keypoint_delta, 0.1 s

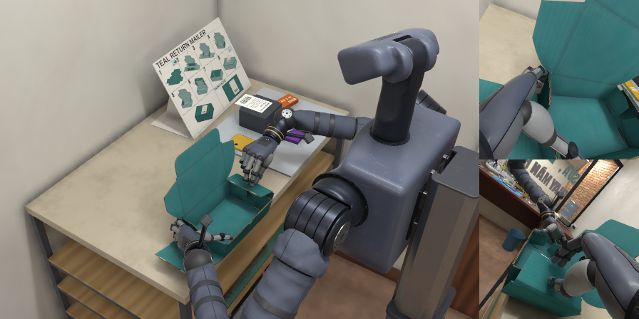R 42 1058 1186, -32 84 -44, -49 -54 -68, 23, tips 15 27 125, 24 65 126, 7 66 126, -10 41 65, -22 39 59. L -89 1108 1039, 47 50 72, 86 -7 -51, 96, tips 22 34 109, 21 -126 109, 4 -127 110, -12 -123 111, -29 -119 90. Base. Camera 1980, 0 64 77, 100 0 0

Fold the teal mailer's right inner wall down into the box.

R499500500502503504498498497t500498500i500500500m500500500r500500500l500500500 L499500500499501501499500501t493491505i500504503m500501501r500500500l500500500 B500500500
